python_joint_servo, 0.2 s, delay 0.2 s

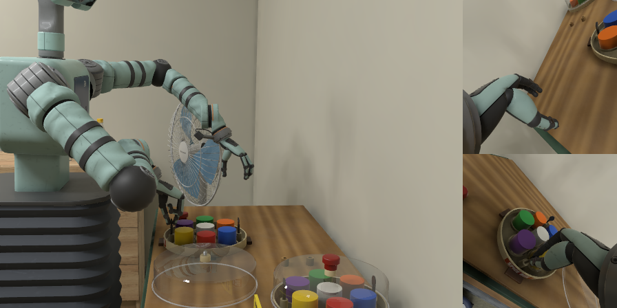R joints 46 37 -78 134 59 -131 144, 314 -77 918, 0 0 -100, 100 -6 0, 0, tips 13 32 105, 14 47 106, 5 37 58. L joints 80 67 -95 107 68 -39 58, 504 194 978, 0 -1 -100, -87 49 0, 60, tips 13 -3 105, 17 -76 106, 3 -76 105. Torso joints 333. Base. Camera 348 -1365 1330, 9 98 -18, 100 -9 2
right.servo_j([0.798, 0.645, -1.354, 2.333, 1.037, -2.286, 2.521])
right.gripper.move(0.000)
right.move_thumb(0.013, 0.032, 0.105)
right.move_index(0.014, 0.047, 0.106)
right.move_middle(0.005, 0.037, 0.058)
left.servo_j([1.401, 1.170, -1.665, 1.867, 1.181, -0.675, 1.012])
left.gripper.move(0.060)
left.move_thumb(0.013, -0.003, 0.105)
left.move_index(0.017, -0.076, 0.106)
left.move_middle(0.003, -0.076, 0.105)
torso.move(0.333)
base.move(0.000, 0.000, 0.000)

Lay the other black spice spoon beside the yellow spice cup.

right.servo_j([0.799, 0.641, -1.342, 2.340, 1.060, -2.309, 2.530])
right.gripper.move(0.007)
right.move_thumb(0.013, 0.023, 0.105)
right.move_index(0.013, 0.056, 0.106)
right.move_middle(0.005, 0.037, 0.060)
left.move_thumb(0.013, -0.004, 0.105)
left.move_middle(0.003, -0.075, 0.105)
